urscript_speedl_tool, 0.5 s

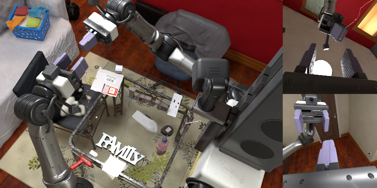R -138 631 539, -61 17 -78, -79 1 62, 0. L -157 609 457, 46 0 89, -84 30 44, 54. Base. Camera 2482, 5 86 51, 100 -6 0

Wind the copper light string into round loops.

speedl(in_tool([0.161, -0.039, -0.007, 0.26, 0.24, -0.03]), a=5) # right
rq_move(254) # right
speedl(in_tool([-0.002, -0.004, 0.002, 0.00, 0.00, -0.08]), a=5) # left
rq_move(109) # left
set_base([0.000, 0.000, 0.000])
